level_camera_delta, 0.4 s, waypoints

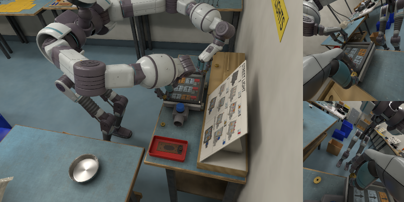R -28 853 869, 0 100 0, -85 0 53, 15, tips 20 38 153, 34 74 154, 10 75 154. L 225 853 1061, 0 100 -1, 80 1 60, 15, tips 24 -39 153, 34 -75 155, 8 -74 154. Base. Camera 1769, -8 71 70, 99 12 0

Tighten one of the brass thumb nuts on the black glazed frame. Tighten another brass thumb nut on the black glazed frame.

R499500499500575500485t508521493i498493498m499486494 L499500499500592499485t500479493i498513496m501509496 B500500501
